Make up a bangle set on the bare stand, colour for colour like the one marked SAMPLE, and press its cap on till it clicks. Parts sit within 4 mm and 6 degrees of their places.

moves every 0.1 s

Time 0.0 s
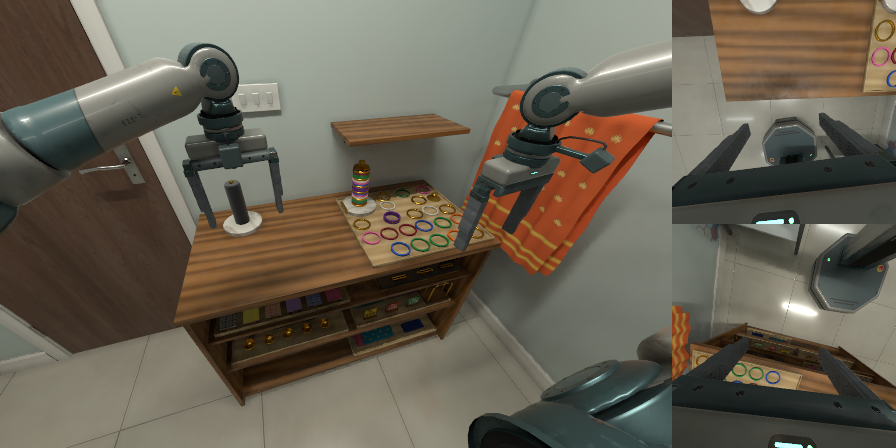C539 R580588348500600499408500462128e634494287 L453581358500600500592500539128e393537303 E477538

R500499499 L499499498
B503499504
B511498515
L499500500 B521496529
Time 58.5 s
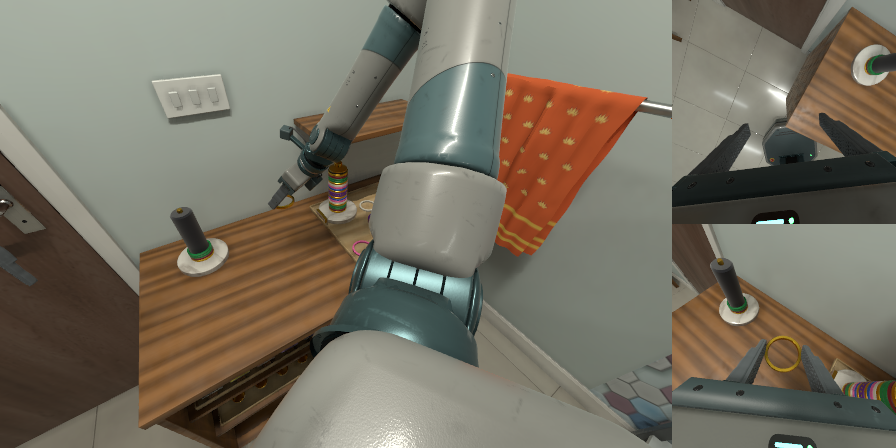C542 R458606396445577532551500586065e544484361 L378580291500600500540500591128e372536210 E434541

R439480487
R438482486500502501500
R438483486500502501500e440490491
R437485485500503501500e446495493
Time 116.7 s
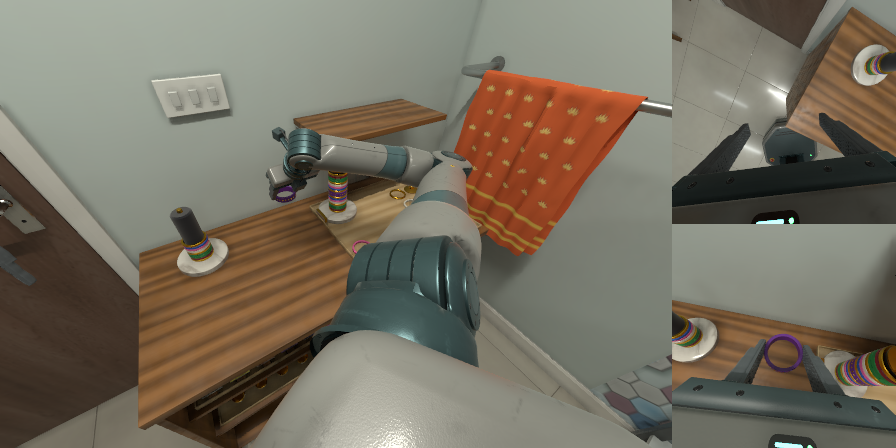C542 R458610412464577553583500556067e565574382 L378580291500600500540500591128e372536209 E434541

R443472486500495501500
R443475483500495501500
R443477479500495501500e441417507
R442480476500495501500e436429501
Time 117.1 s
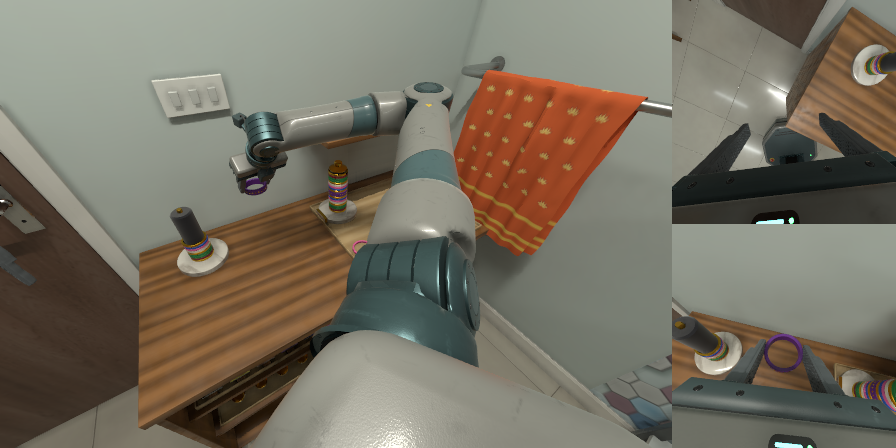C542 R438601407462577552580499560067e547540389 L378580291500600500540500591128e372536209 E434541

R441483472499495501500e434443497
R442487469499495501500e434453494
R443489467499494501500e435463491
R444491465500494501500e436469488
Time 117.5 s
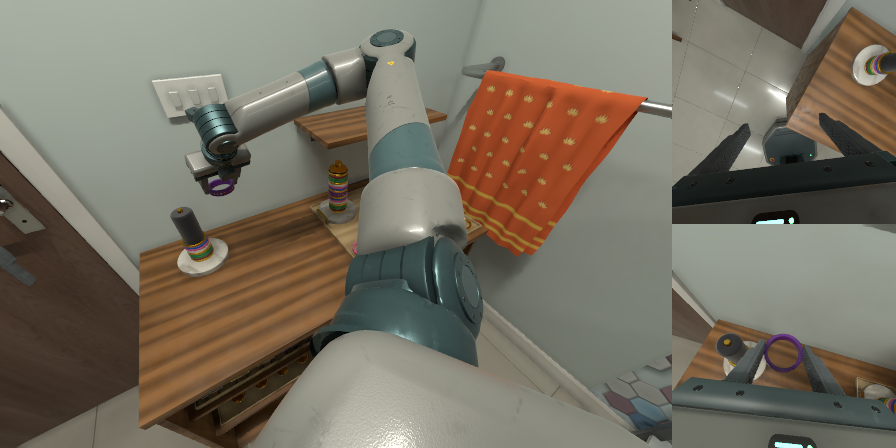C542 R417596398459577549577500564067e524521387 L378580291500600500540500591128e373536209 E434541

R446494464500495500500e437475486
R450499463500495500500
R458506467500496500500
R472513477500497501500
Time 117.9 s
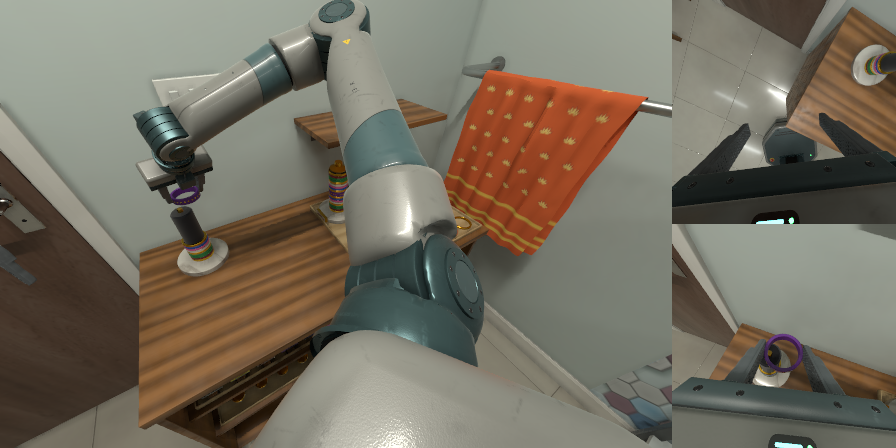C542 R399596386457577547573499568067e503513382 L378580291500600500540500591128e373536209 E434541

R486517487
R495512495
hold
hold
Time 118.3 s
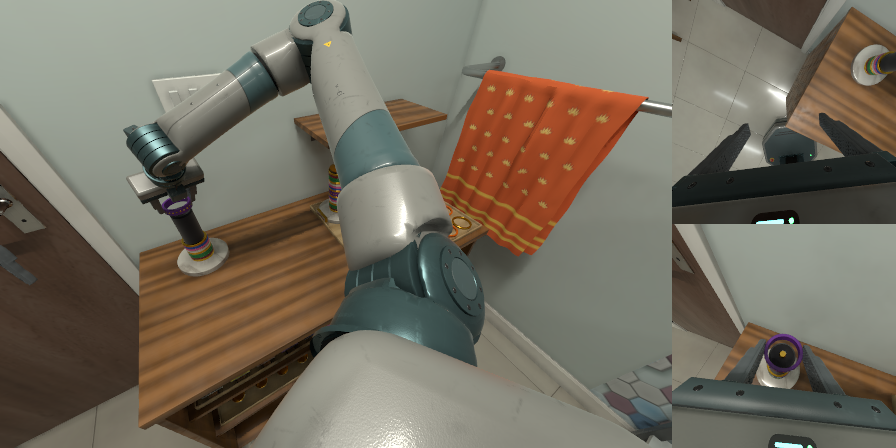C542 R395601383455577546572500569067e497514381 L378580291500600500540500591128e373536209 E434541

hold
R500503498
R500509499
R500515499
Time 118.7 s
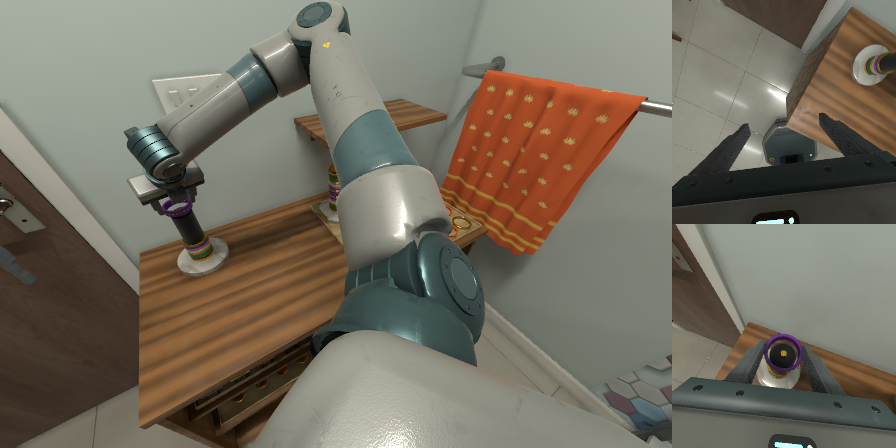C542 R395602383455577546572500569067e496514381 L378580291500600500540500591128e373536210 E434541

R501519500e492514504
R501530499e490520506
R501541499e487526507
R500547499e481524503
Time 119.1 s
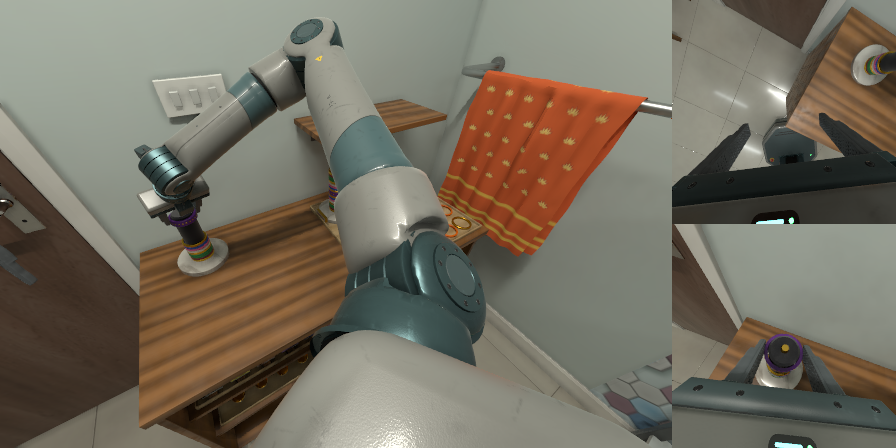C542 R395613383456577546572500569067e493521383 L378580291500600500540500591128e373536210 E434541

R500546498e476516498
R500535498e480510497
R501523498500499500521e486508498
R502511498
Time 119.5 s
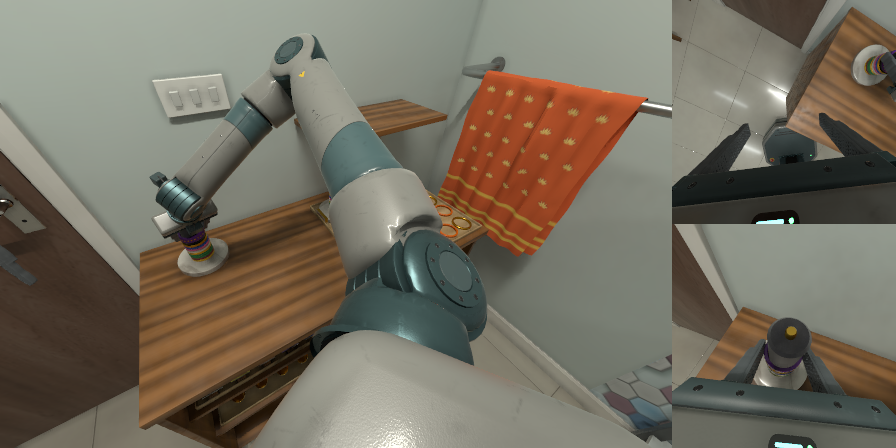C542 R395627383455577546572500570082e487525383 L378580291500600500540500591128e373536209 E434541

R502504498500500500500
hold
R500499499
hold
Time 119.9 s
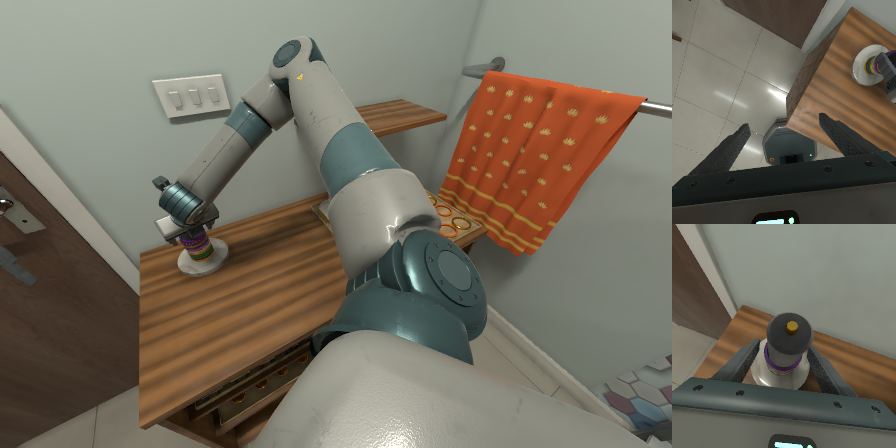C542 R395628383455577546572500570088e487526383 L378580291500600500540500591128e373536209 E434541

hold
hold
R510492489
R521485479
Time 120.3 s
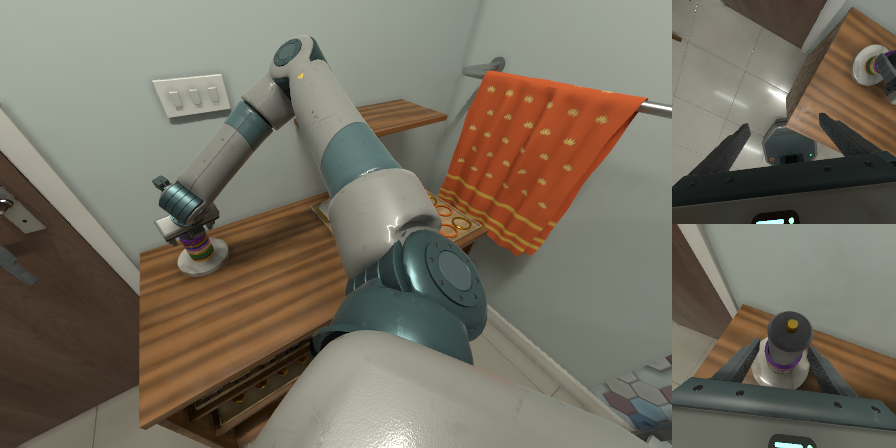C542 R396627381455577546572500570088e487526382 L378580291500600500540500591128e373536209 E434541

R533478469
R541476467500501500500e522488503
R549482483500504500500e531495507
R554491505500507500500e543504512
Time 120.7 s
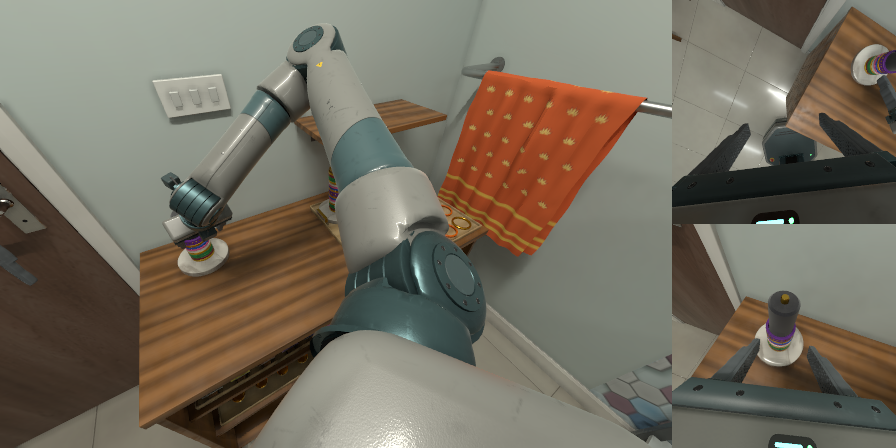C542 R411620373456576547573501568088e495522384 L378580291500600500540500591128e373536210 E434541

R555500527500509499500e553512515
R554505538500509499489e560520515
R553508542500510499500
R554509542500510500500
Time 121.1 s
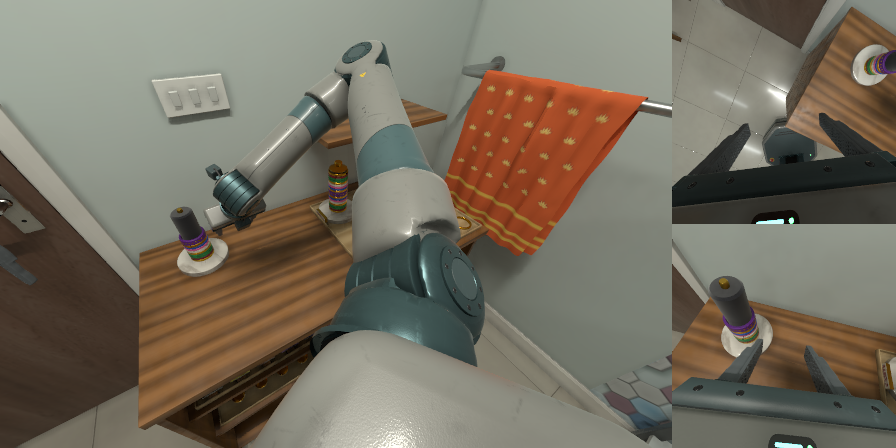C542 R430622386462577551580501559077e517527389 L378580291500600500540500591128e373536209 E434541

R555509540500510500500
R556509538501510500500e570543502
R553509533501510499500e566552498
R550509529501509499500e564562493
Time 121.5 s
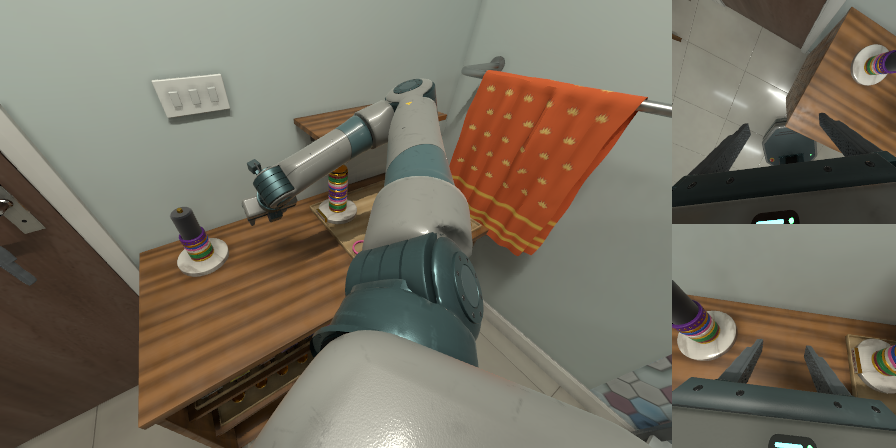C542 R449625399468577555587501550077e543542390 L378580291500600500540500591128e372536209 E434541

R547508525501509500500e562575486
R547508522501508500500e559582478
R548509520501508500500
R553510520501509500500
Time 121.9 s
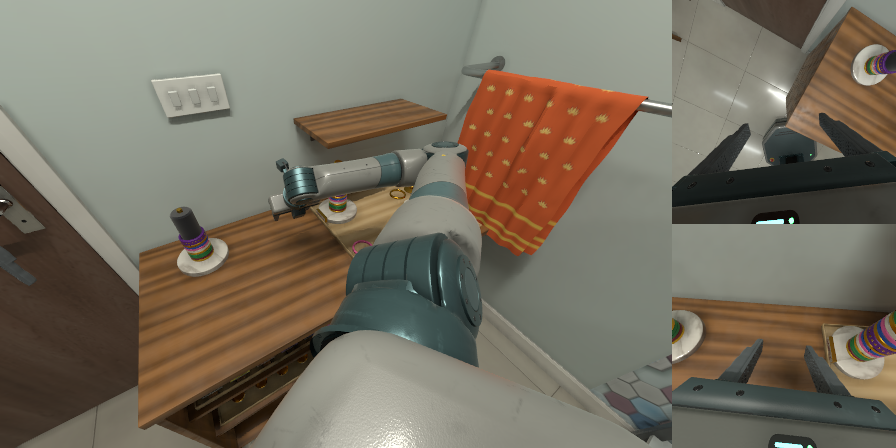C542 R465629407473577558591501541077e565572382 L378580291500600500540500591128e372536209 E434541

R559511521501510500500
R565512519501510499500
R567512517501510499500
R568512513501510499500
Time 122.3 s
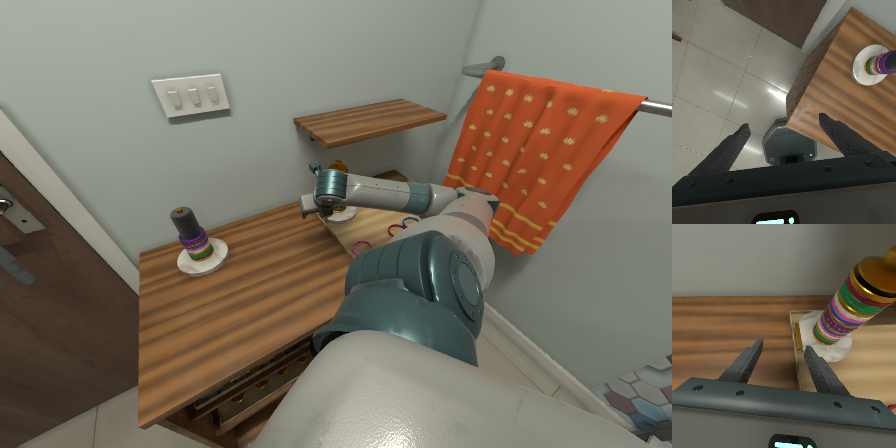C542 R488634414480577561595501531077e583593366 L378580291500600500540500591128e372536209 E434541

R567512511501510500500
R567512510501510500500e536524449
R567512510501510499500e531524449
R567511513501510499500e521531449
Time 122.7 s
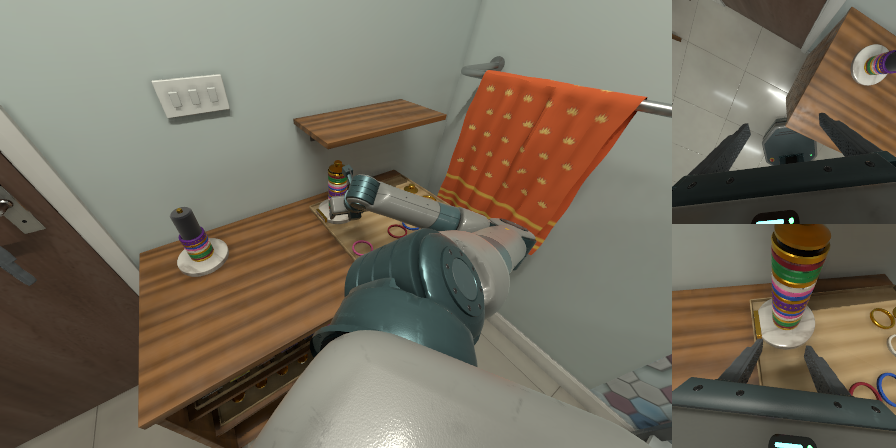C542 R511639418487577563598501519077e596603347 L378580291500600500540500591128e372536209 E434541

R567510516501511499500e516528454
R565509521500512500500e512519464
R563507525500513500500e510507476
R560504532500514500500e506501488
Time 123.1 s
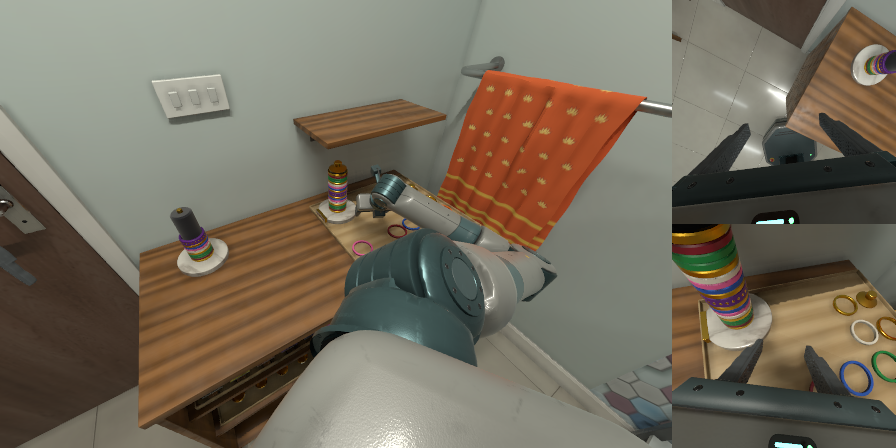C542 R534642426496577563600501505077e602610333 L377580291500600500540500591128e372536210 E434541

R558502537501515499500e503498498
R553499543501515499500e498496509
R549497547501515499500e493495518
R543494551501516500500e487493527
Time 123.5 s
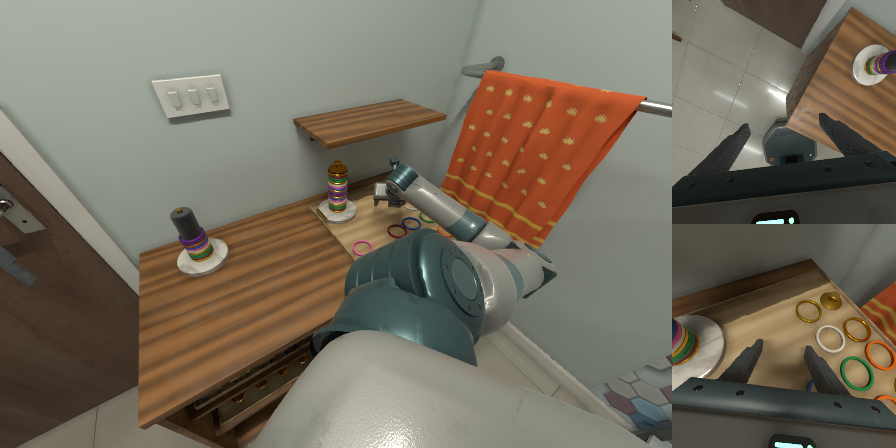C542 R553643442508577563599500487077e602609334 L377580291500600500540500591128e372536210 E434541

R539493554501516500500e483490534
R534490557501516500500e479487540
R530490557501516499500e476484544
R523496549501513499500e477487538
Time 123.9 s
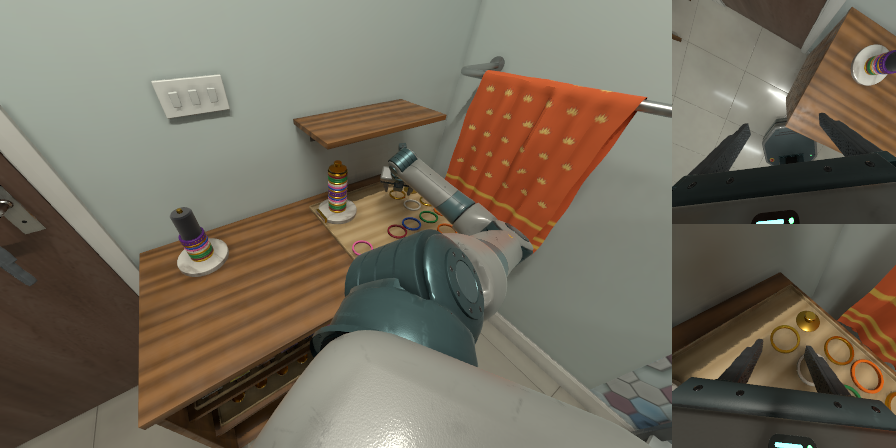C542 R566641461520577560595500468077e595605346 L377580291500600500540500591128e372536209 E434541

R517505537501510499500
R510508521
hold
R500499502501501500500
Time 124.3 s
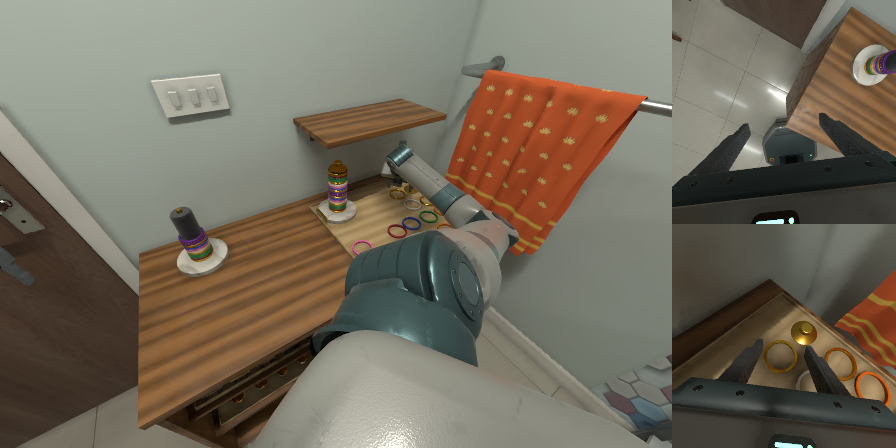C542 R569643469525577559592500462077e591602353 L377580291500600500540500591128e372536209 E434541

hold
hold
R500499499
hold
R500502499
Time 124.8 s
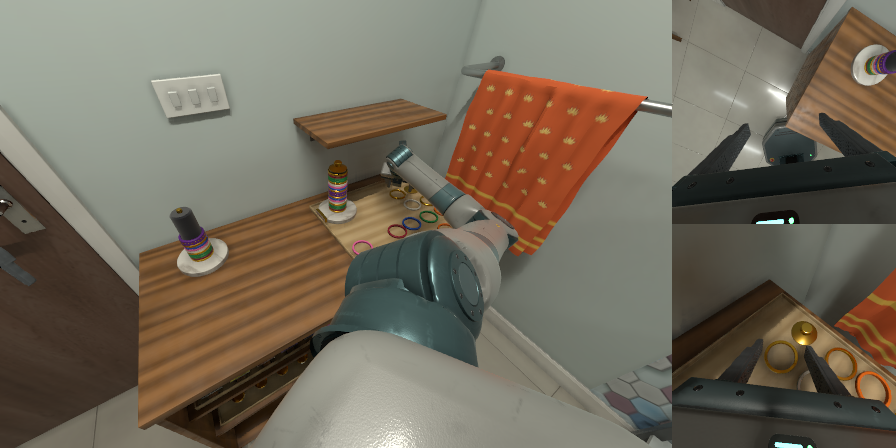C542 R569643469525577559592500461077e590603354 L377580291500600500540500591128e372536209 E434541

R499509500
R498515501
R498516500
R499512500
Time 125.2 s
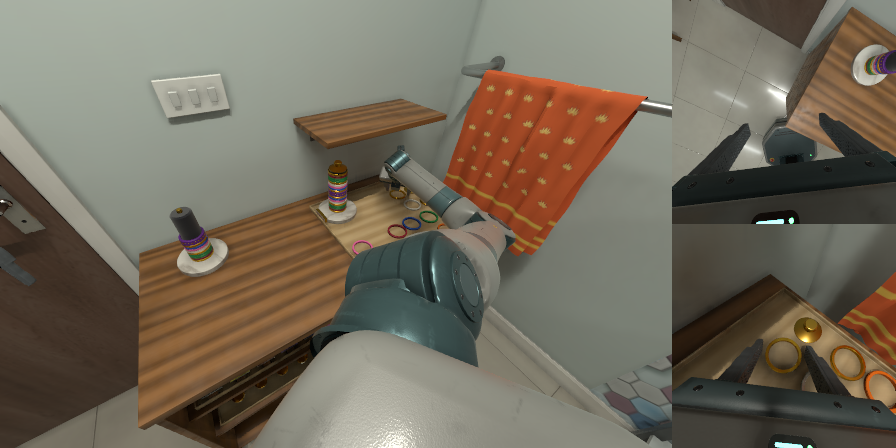C542 R569649470525577559592500461077e589604354 L377580291500600500540500591128e372536209 E434541

hold
hold
R500499498
R500499498500500500483
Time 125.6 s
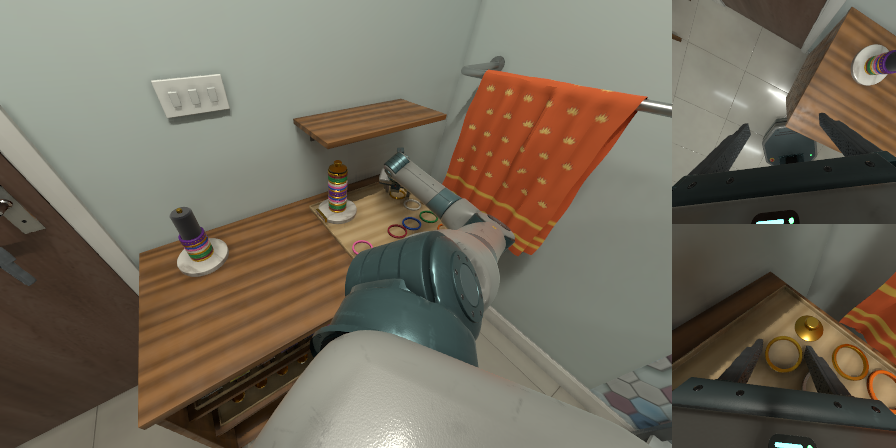C542 R568650470525577559592500461076e589604353 L377580291500600500540500591128e372536209 E434541

hold
hold
hold
R500493499
R499481496500499500500
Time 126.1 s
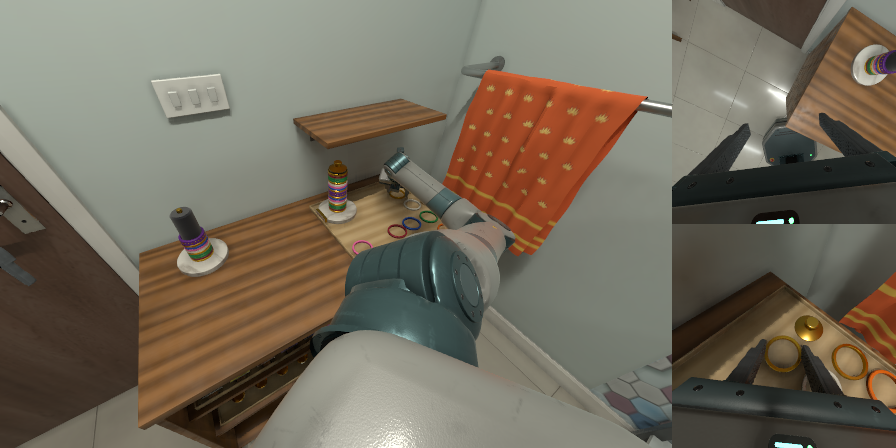C542 R568649469525577559592500461065e589604353 L377580291500600500540500591128e372536209 E434541

R494474488500497500500
R484479470500495500500
R475489455500492500500
R469495446500490500500
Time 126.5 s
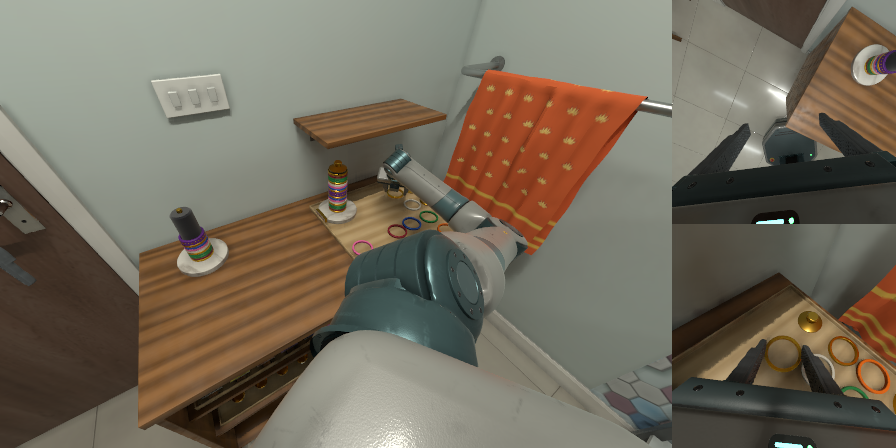C542 R562643459521576561595500468065e594604349 L377580291500600500540500591128e372536209 E434541

R465496445500489500500e514513472
R462496446499489501500
R459494448499489501500
R456490451499489500500
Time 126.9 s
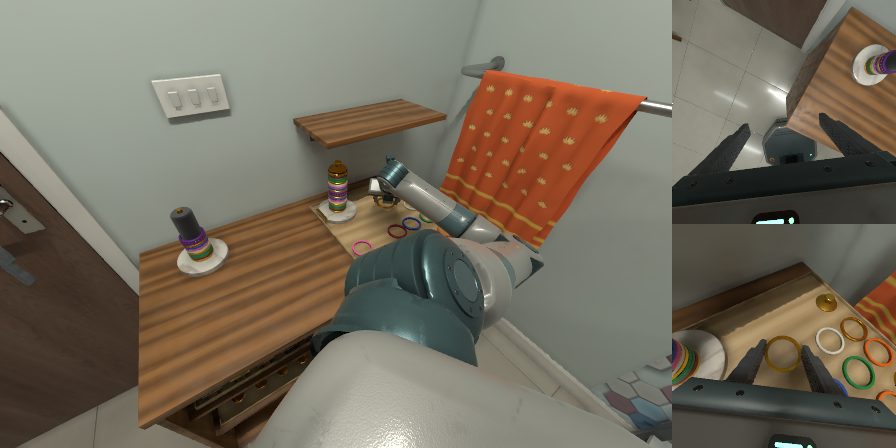C542 R548641440512576563598500481065e598608340 L377580291500600500540500591128e372536209 E434541

R453486455499489500500
R450483459499489500500e497500505
R448480463499489501500
R446476468500489501500
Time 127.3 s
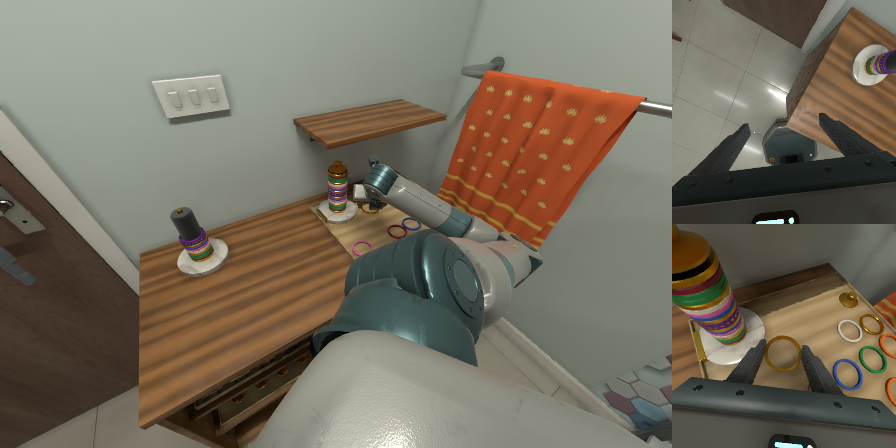C542 R531635426504577564600500494065e598608340 L377580291500600500540500591128e372536210 E434541

R445473473500489501500
R444470478500489500500
R444468483499490500500
R444466488499490500500
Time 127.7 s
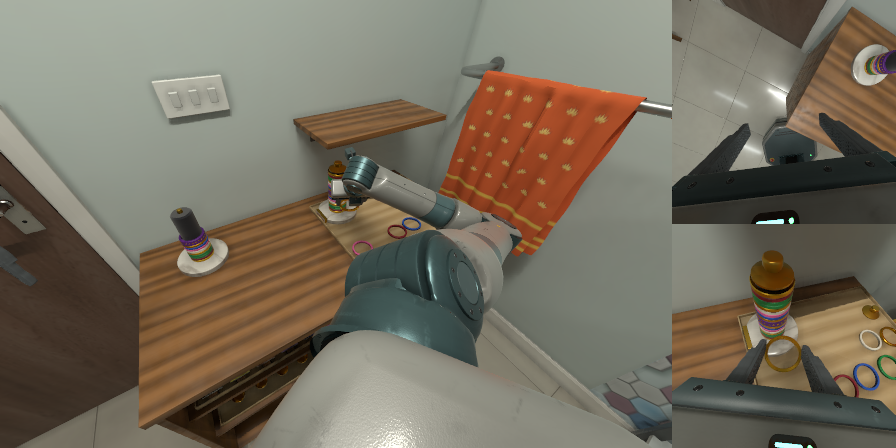C542 R511625419496576564600500507065e592603352 L378580291500600500540500591128e372536210 E434541

R444464491499491500500
R444464493500491500500
R444463493500491501500
R444465493500491501500
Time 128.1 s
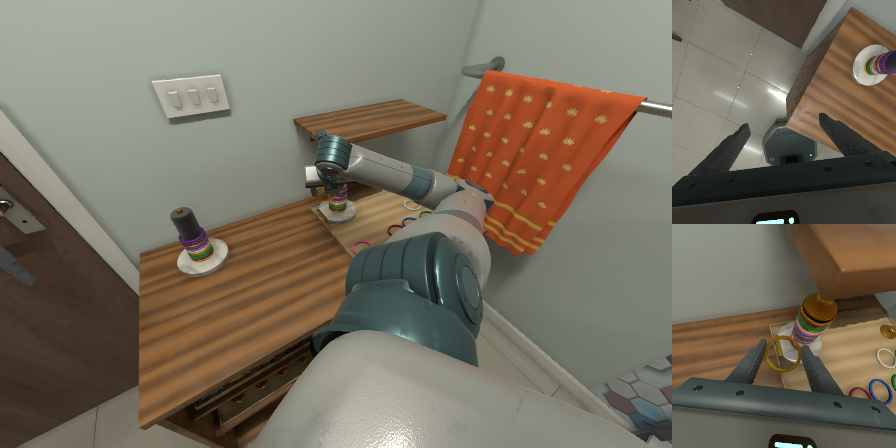C542 R490613417489577563598500518065e580591369 L378580291500600500540500591128e372536209 E434541

R443467492500491501500
R442469490500490500500
R442472488500490500500
R441474485500490500500
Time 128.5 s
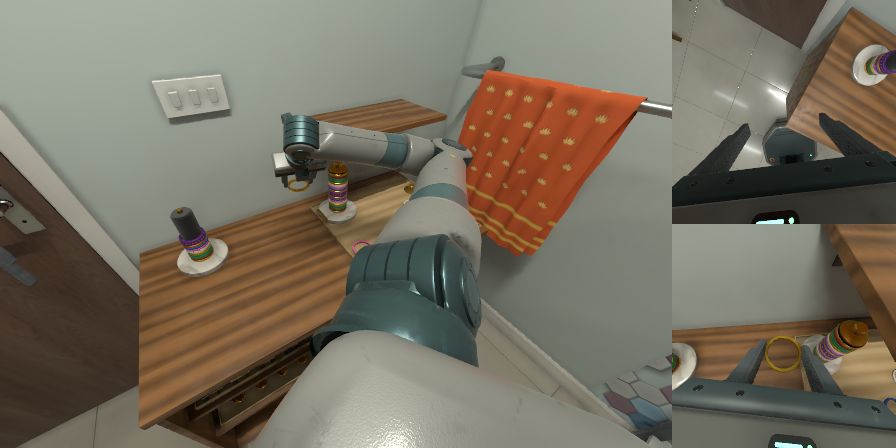C542 R470602414482577562596499529065e566571382 L378580291500600500540500591128e372536209 E434541

R440477483500490501500
R439480480500489501500
R439483478499489501500e452436510
R439486477499489501500e450443506
